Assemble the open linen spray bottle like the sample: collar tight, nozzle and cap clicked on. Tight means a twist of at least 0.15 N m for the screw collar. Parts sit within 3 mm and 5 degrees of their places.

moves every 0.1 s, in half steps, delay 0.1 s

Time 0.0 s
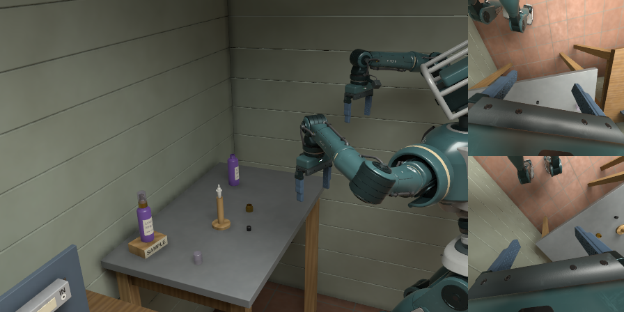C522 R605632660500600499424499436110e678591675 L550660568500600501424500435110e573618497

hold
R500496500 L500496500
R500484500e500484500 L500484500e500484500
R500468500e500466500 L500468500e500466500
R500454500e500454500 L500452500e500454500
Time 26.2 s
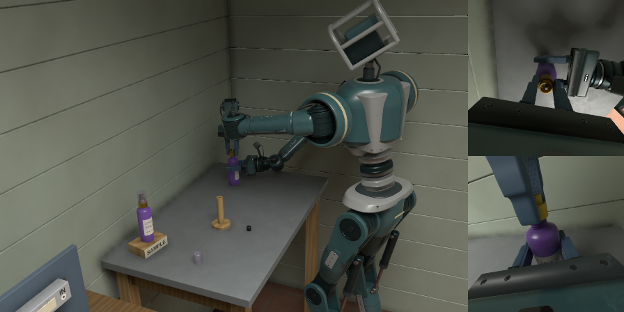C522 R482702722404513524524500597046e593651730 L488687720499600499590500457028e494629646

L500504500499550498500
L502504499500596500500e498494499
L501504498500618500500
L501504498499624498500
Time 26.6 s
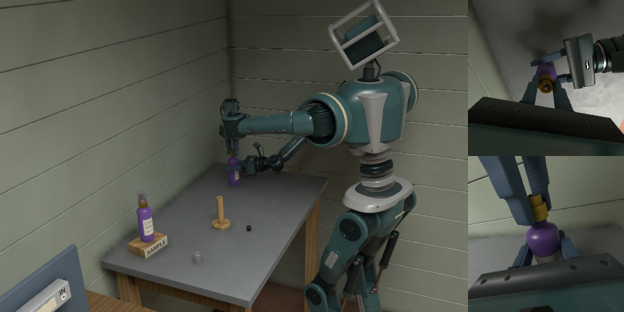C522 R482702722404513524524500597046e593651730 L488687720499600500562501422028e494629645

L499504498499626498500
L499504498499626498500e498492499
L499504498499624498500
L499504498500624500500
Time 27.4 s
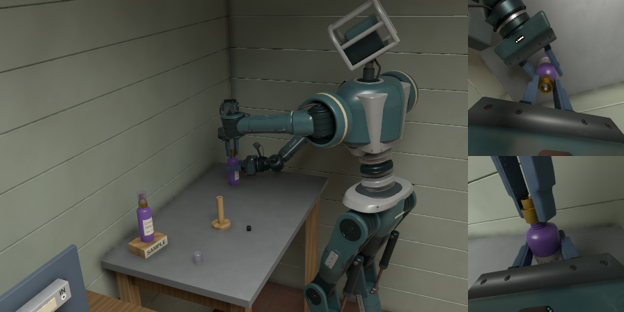C522 R482702721404513524524500597046e593651730 L488687720500600502406500467028e493627644

L499504498500626500500e499496504
L499504498500624500500
L500504500500624500500
L500504500500624500500
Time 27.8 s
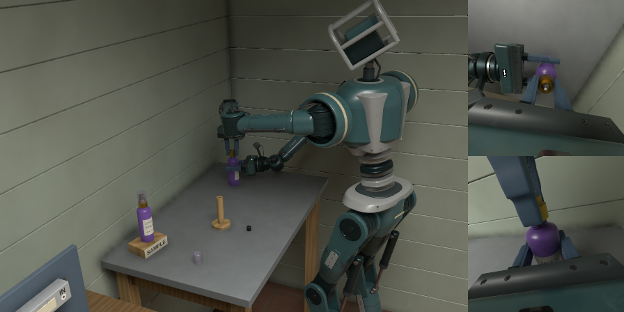C522 R482702721404513524524500597046e593651730 L488687720501600502415500553028e493627644

L500504500500624500500e501496504
L500504500500624500500
L500504500500624500500
L500504500500624500500
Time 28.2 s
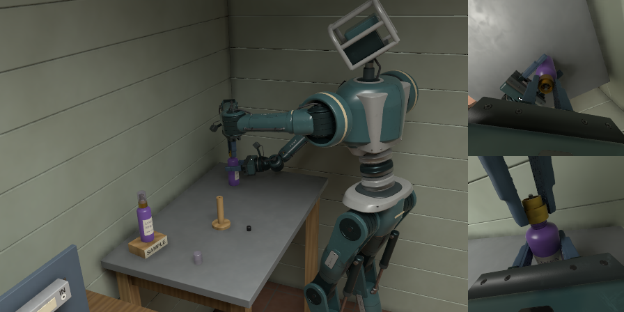C522 R482702722404513524524500597046e593651729 L488687720501600501478499597028e493626645

L500504500500624500500e501496504
L500504500498618501510
L500504500498576501509
L499502498500530500500
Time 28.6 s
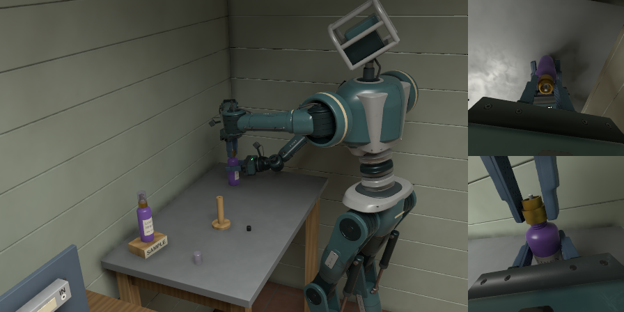C522 R482701722404512524524500597046e593651729 L488688720501600499558500581037e493626646

hold
L500498500500490500500
L501500502500448500500
L501500502500404500500e499498498
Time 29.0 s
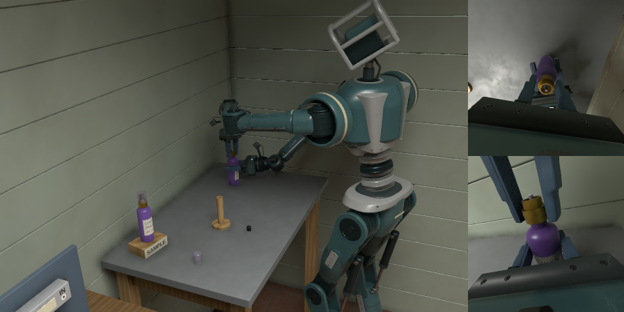C522 R482701722404512524524500597046e593651729 L488688720501600499551500586037e494626646

L500500500500382500500
L500498500501376502500
L499500498501376502500
L499500498500376500500e498502494
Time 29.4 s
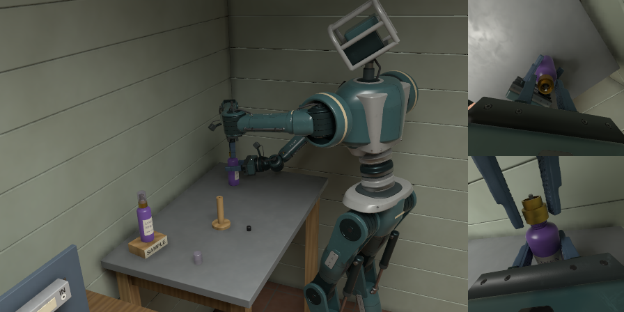C522 R482701722404512524524500597046e593651730 L488688720501600500477500597037e493626645

L500500500500376500500
L500500500500376500500e499498504
L500500500500376500500
L500500500500376500500
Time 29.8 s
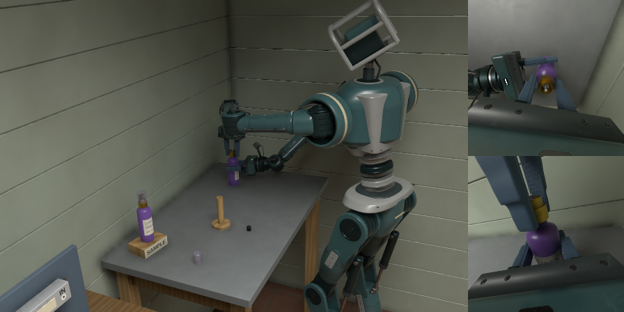C522 R482702722404512524524500597046e593651730 L488688720500600501406500533037e493627645

L500500500500376500500
L500500500500374500500e501500502
L500500500500374500500
L500500500500376500500
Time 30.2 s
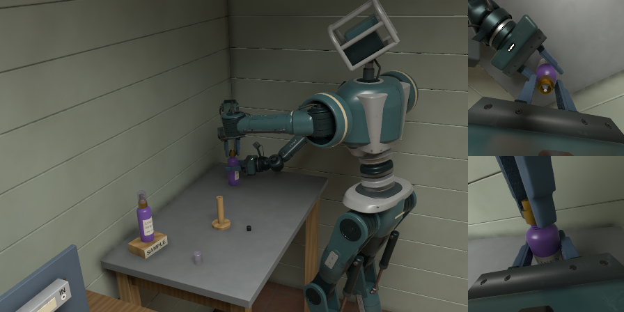C522 R482701722404512524524500597046e593651730 L488688720500600501416500446037e493627645

L500500500500376500500e501502502
L500500500500376500500
L500500500500376500500
L500500500500376500500
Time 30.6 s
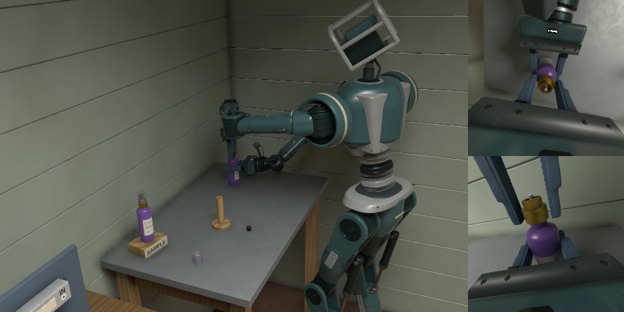C522 R482702722404512524524500597046e593651730 L488688720500600500478500402037e493628645

L500500500500376500500e501500502
L500500500500376500500
L500500500500374500500
L502500499500384500500
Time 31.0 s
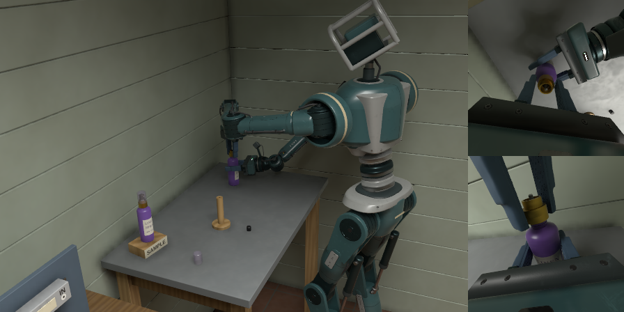C522 R482701722404512524524500597046e593651730 L488688720500600500571500430037e494629645

L502500499500426500500
L500500500501470502500
hold
hold
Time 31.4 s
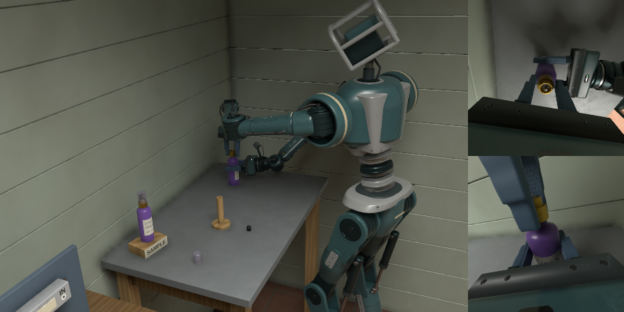C522 R482701722404512524524500597046e593651730 L488688720500600500590500457037e494630645

L500500500500502500483
hold
hold
hold
L500500500500508500500
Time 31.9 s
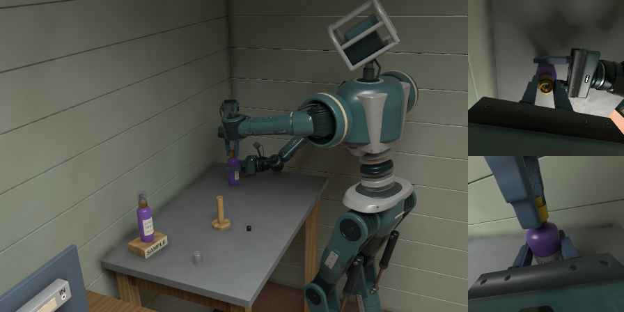C522 R482701722404512524524500597046e593651730 L488688720500600500590500456029e494630645

L500500500499550498500e499494498
L500500500499596498500
L500500500500618500500
L502500499500622500500e498490499
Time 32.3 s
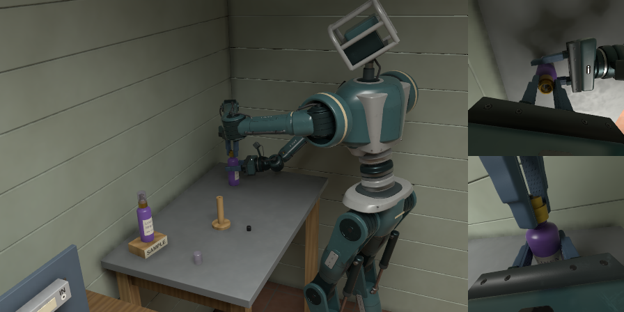C522 R482702722404513524524500597046e593651730 L488688720500600500562500421029e494630645

L502500499499624498500
L500500500499626498500
L500500500499626498500
L499500498498624499500e500494500
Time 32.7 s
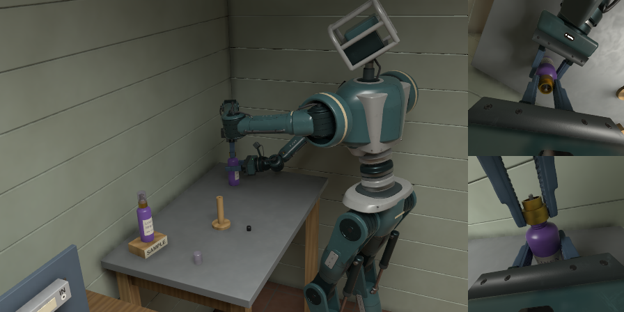C522 R482702722404513524524500597046e593651730 L488688720500600501477500403029e493629645

L501500498498624501500
L502500499500624500500
L500500500499624498500e500494500
L500500500498624499500
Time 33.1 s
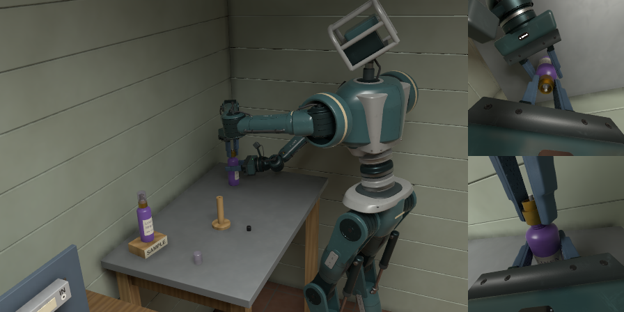C522 R482701721404512524524500597046e593651730 L488688720500600501410500457029e493628645

L500500500498626501500
L501500498498626501500
L499500498500624500500e498492501
L499500498499624498500
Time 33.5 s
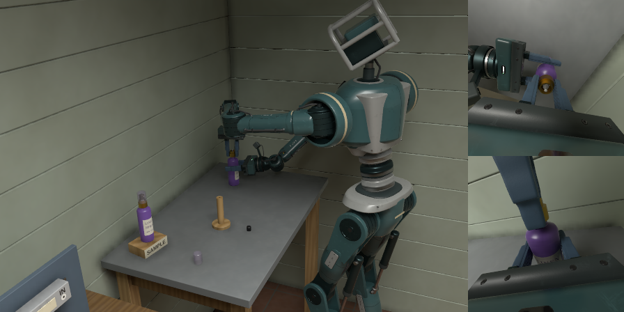C522 R482701721404512524524500597046e593651730 L488688720500600500410500544029e493627645

L500500500498624499500
L502500499498624501500
L502500499500624500500e499496498
L499500498499624498500
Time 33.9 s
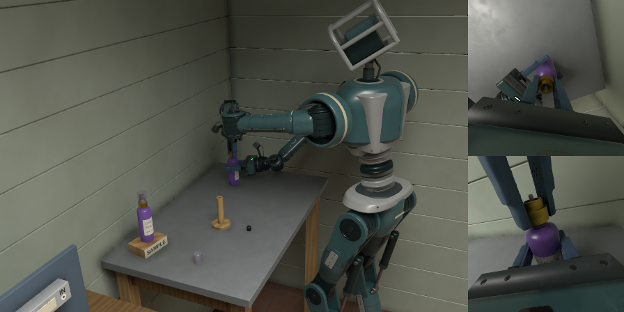C522 R482701722404512524524501597046e593651730 L488688720500600500478499598029e493626645

L499500498498624499500
L500502500498616501510e501494502
L502500499500576500508
L500498500500530500500
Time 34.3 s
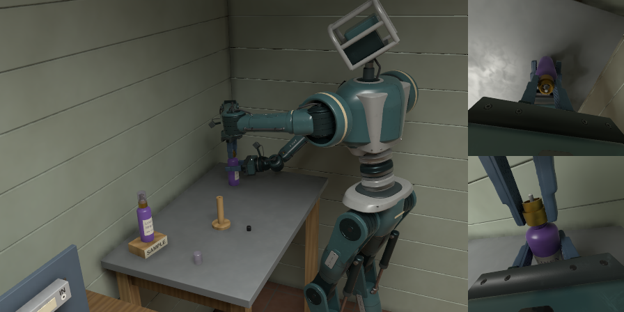C522 R482702722404513524524500597046e593651730 L488688720500600500551500586034e493626645

hold
L500500500500492500500
L500500500500450500500
L500500500500404500500
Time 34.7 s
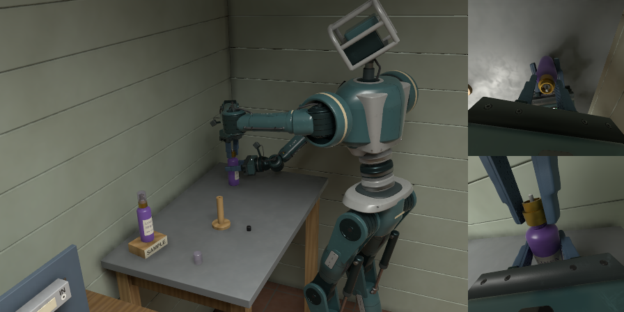C522 R482701722404512524524500597046e593651730 L488688720500600500558500581037e493626645

L500500500500380500500
L500500500500376500500e500500500
L500500500500376500500
L500500500500376500500
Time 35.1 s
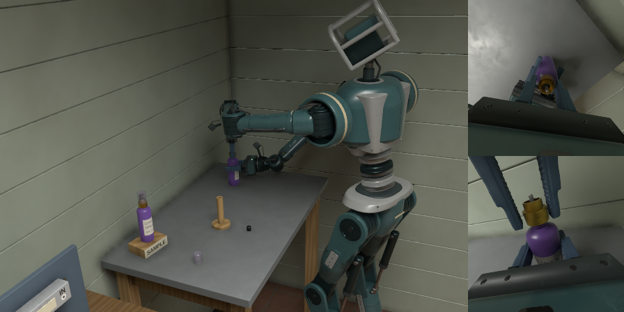C522 R482702721404512524524500597046e593651730 L488688720500600500477500597037e493626645

L500502500500376500500e501500502
L500500500500376500500
L500498500500376500500
L502500499500376500500
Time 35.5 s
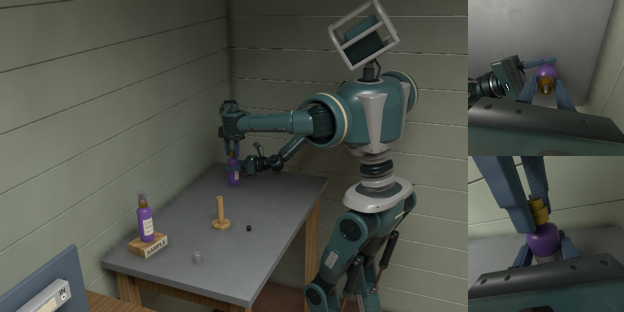C522 R482701722404512524524500597046e593651730 L488688720500600500410500543037e493627645

L500500500500374500500e500500500
L500500500500376500500
L500500500500376500500
L500500500500376500500
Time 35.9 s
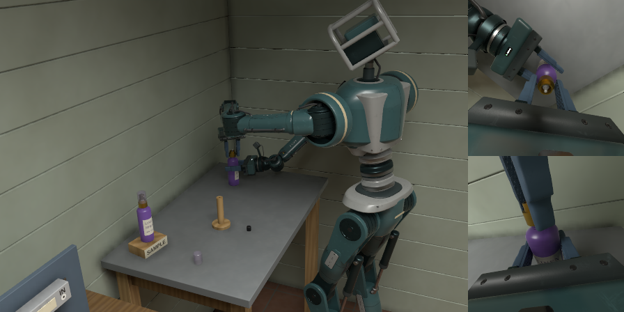C522 R482701722404512524524500597046e593651730 L488688720500600500410500456037e493628645

L500500500500376500500e500502500
L500500500500376500500
L500500500500374500500
L500500500500374500500e500502500
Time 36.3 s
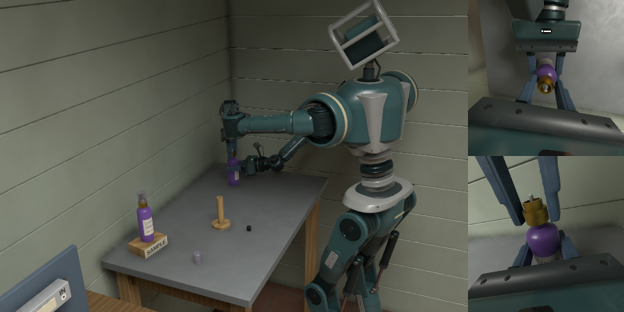C522 R482702721404512524524500597046e593651730 L488688720500600500467500406037e493628645

L500500500501376502500
L500498500501376502500
L500500500500376500500
L500500500500384500500e501500502
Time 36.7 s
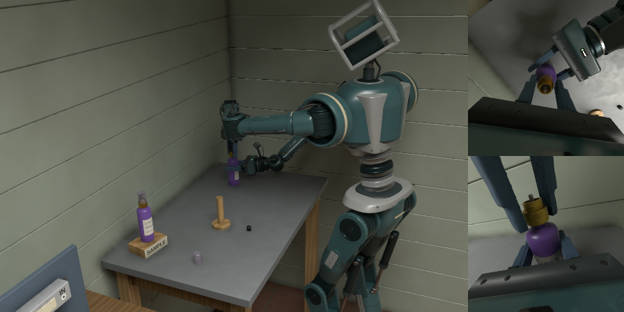C522 R482701722404512524524500597046e593651730 L488688720500600500563500422037e494630645

L500502500500426500500
L500500500500472500500
L500500500
L500500500500500500500
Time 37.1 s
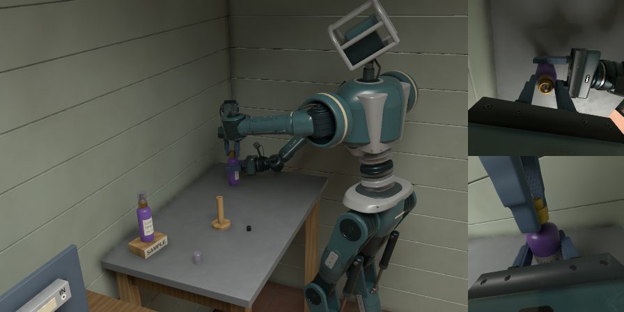C522 R482701722404512524524500597046e593651730 L488688720500600500590500457037e494630645

hold
L500500500500500500484
hold
hold
hold
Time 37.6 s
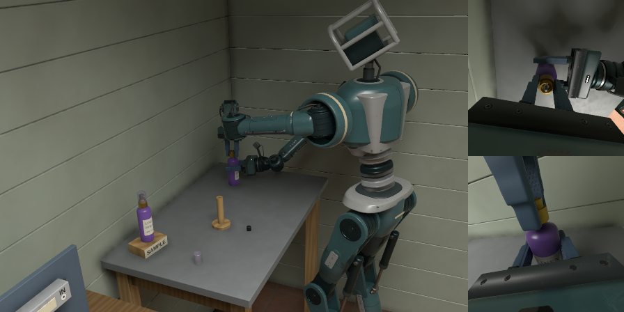C522 R482701722404512524524500597046e593651730 L488688720500600500590500457029e494630645

L502500499500508500500
L500500500500550500500
L500500500500596500490
L500500500500618500500
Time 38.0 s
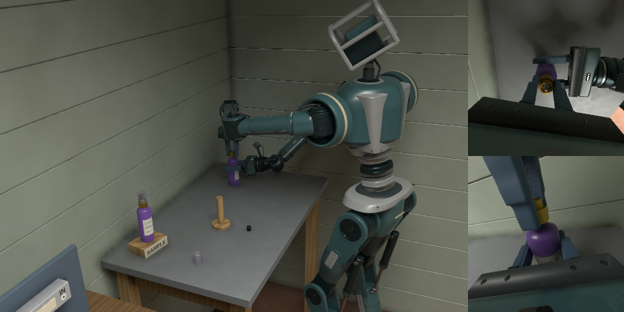C522 R482701722404512524524500597046e593651730 L488688720500600500583500444028e494630645

L502500499499624498500e499490502
L502500499499624498500
L502500499499624498500
L502500499499624498500
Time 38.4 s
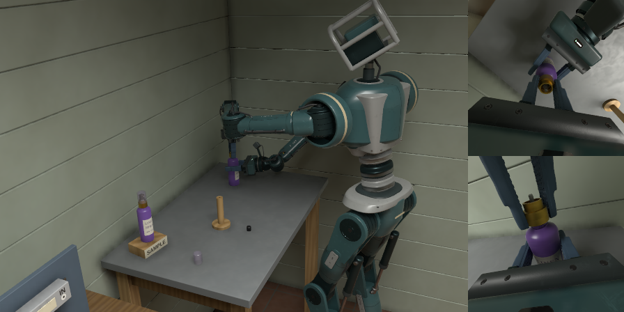C522 R482701721404512524524500597046e593651730 L488688720499600500511500401028e493628645

L502500499499626498500e499494498
L502500499499626498500
L502500499498624499500
L502500499498624499500
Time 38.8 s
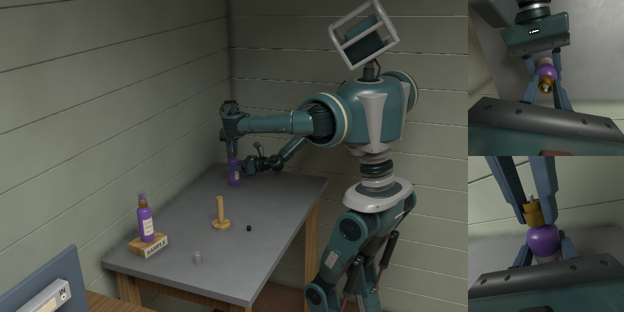C522 R482701721404513524524500597046e593651730 L488688720499600501422500438028e493628645

L499500498498624499500e500496500
L499500498499624498500
L499500498498624499500e500492500
L501500498498626501500
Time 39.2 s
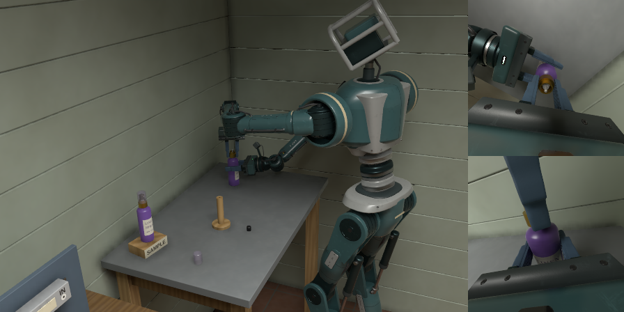C522 R482702721404513524524500597046e593651730 L488689720500600501402500522028e493627645

L501500498498624501500
L499500498498624499500
L499500498498624499500e501494502
L499500498498624501500
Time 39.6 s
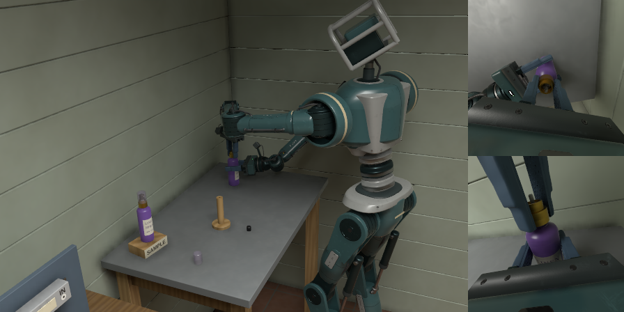C522 R482701721404513524524500597046e593651730 L488689720500600501447499585028e493627645

L499500498498626501500
L499500498498626501500e501496502
L499500498498616501510
L499500498498574501509
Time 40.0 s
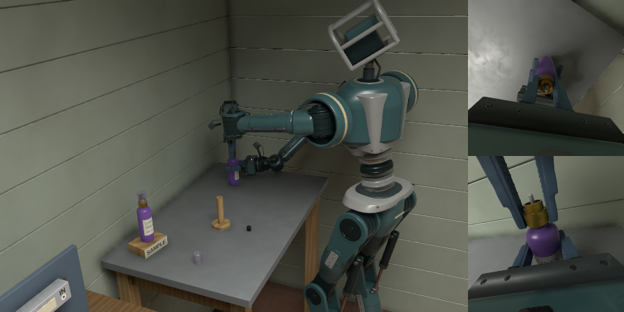C522 R482701721404512524524501597046e593651730 L488689720500600501533499594028e493626645

hold
L501500502500506500500
L501500502500492500500
L500500500500450500500
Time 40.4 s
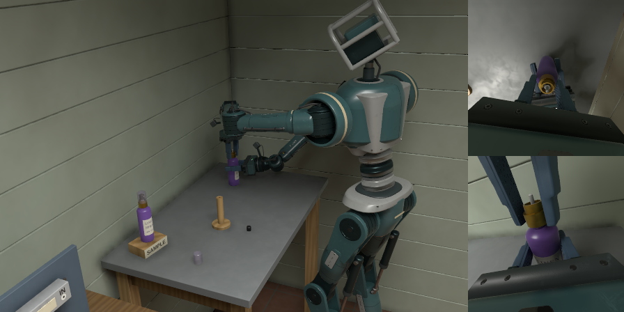C522 R482702722404512524524500597046e593651730 L488689720500600500562500578037e493626645

L500500500500404500500e500498500
L500500500500380500500
L500498500500376500500
L500500500500376500500e500502500
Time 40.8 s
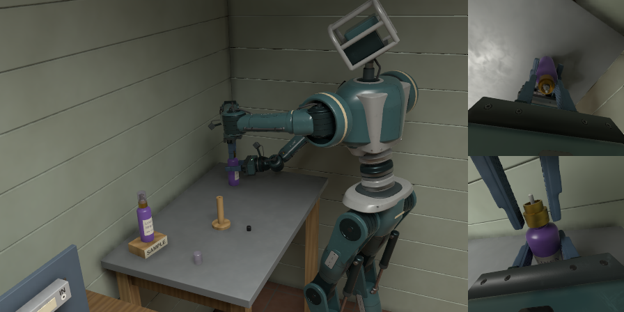C522 R482702722404512524524500597046e593651730 L488689720500600500499500600037e493627645

L500500500500376500500
L500500500500376500500
L500500500500376500500e500500500
L500500500501376502500
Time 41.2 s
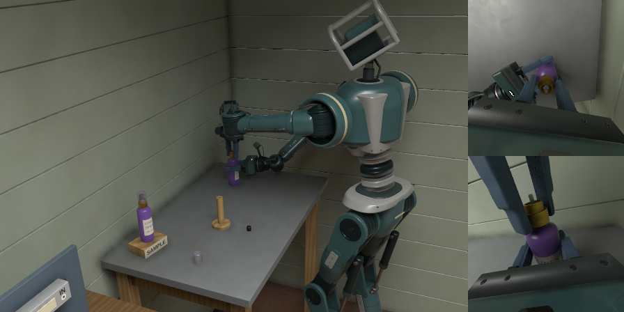C522 R482701722404512524524500597046e593651730 L488689720500600500422500562037e493627645

L500498500501376502500
L500500500500376500500
L500500500500374500500e501502502
L500502500500374500500
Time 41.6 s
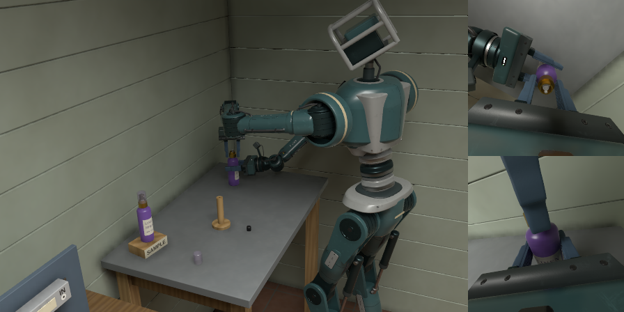C522 R482701722404512524524500597046e593651730 L488689720500600500401500489037e493628645

L500500500500376500500
L500500500500376500500e501500502
L502500499500376500500
L500498500500376500500
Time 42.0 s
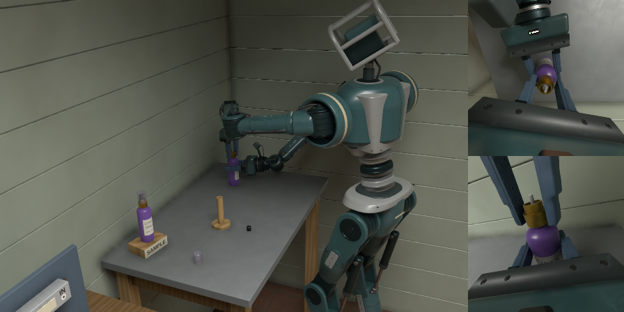C522 R482701722404512524524500597046e593651730 L488689720500600500457500410037e494628645

L500500500500376500500
L500500500501376502500e500502500
L500500500501376502500
L500500500501376502500
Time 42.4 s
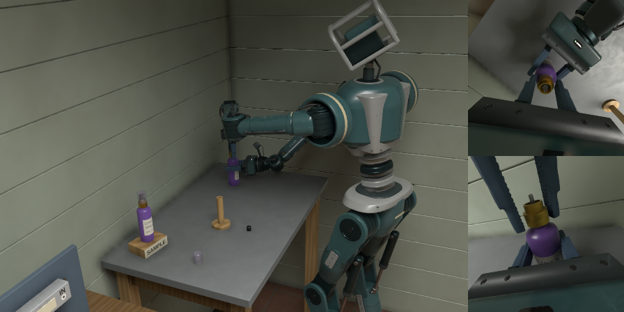C522 R482701722404512524524500597046e593651730 L488689720500600500533500406037e494629645

L500500500502384499500
L500500500502426499500e499502496
L500500500500470500500
hold
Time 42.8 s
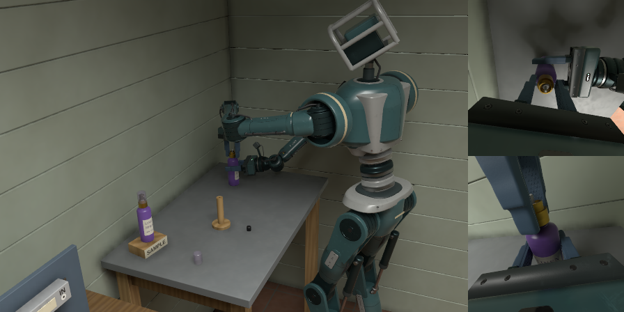C522 R482701722404512524524500597046e593651730 L488689720500600500589500454037e494631645

hold
L500500500500500500483
hold
hold
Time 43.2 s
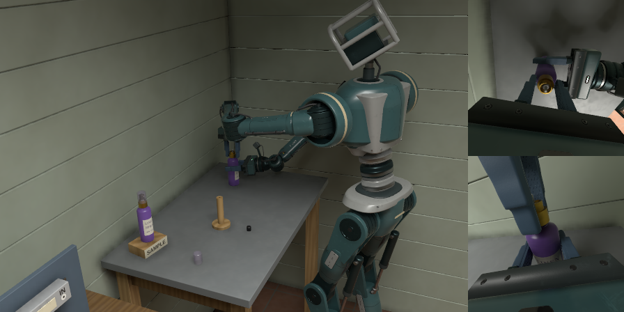C522 R482702722404512524524500597046e593651730 L488689720500600500590500457030e494630645

L500500500
L500500500500510500500
L500500500500550500500
L500500500500596500500
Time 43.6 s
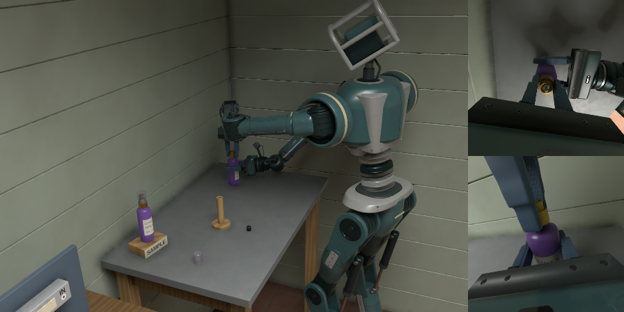C522 R482701722404512524524500597046e593651730 L488689720500600500589500455029e494630645

L500500500500618500500e499492502
L500500500500624500500
L500500500500624500500
L502500499499624498500e499494498
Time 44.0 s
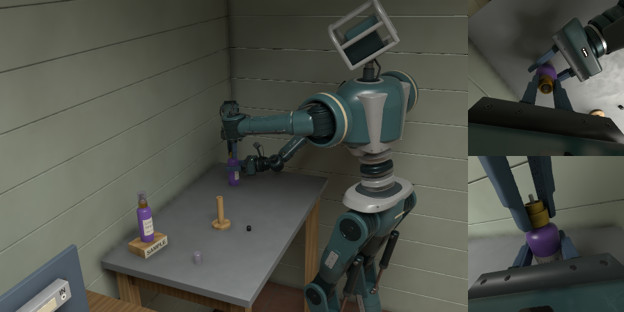C522 R482701722404512524524500597046e593651730 L488689720500600500522500402029e494629645

L502500499499624498500
L502500499499624498500
L500502500500624500500
L500502500500624500500e499492502
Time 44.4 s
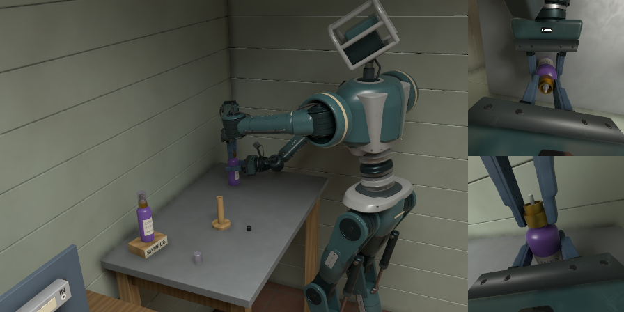C522 R482701721404512524524500597046e593651730 L488689720500600500447500415029e493629645

L500500500500626500500
L499500498499626498500
L499500498499624498500
L501500498500624500500e498492501
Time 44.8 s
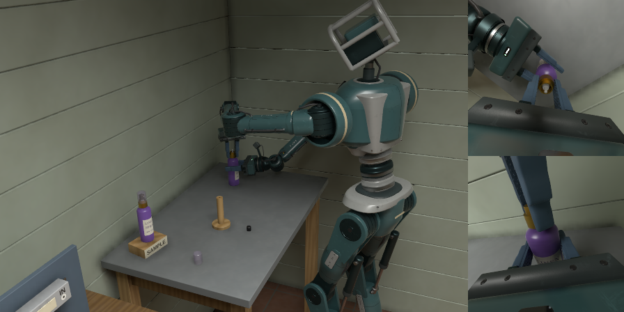C522 R482702721404513524524500597046e593651730 L488689720500600500400500500029e493628645

L502500499500624500500
L502500499498624499500
L500502500498624499500
L500500500499626498500e500496500
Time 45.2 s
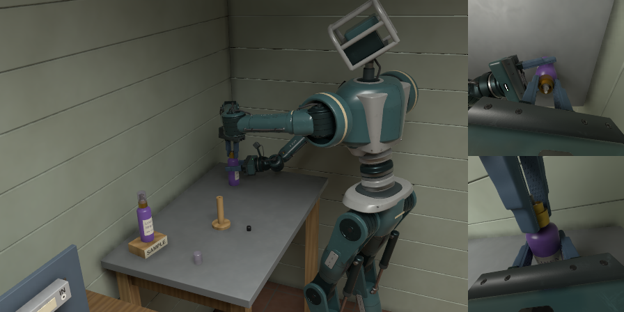C522 R482702721404513524524501597046e593651730 L488689720500600500438500578029e493627645

L499500498499624498500
L501500498500622500500
L501500498498618501500
L500500500498610501500e501496504
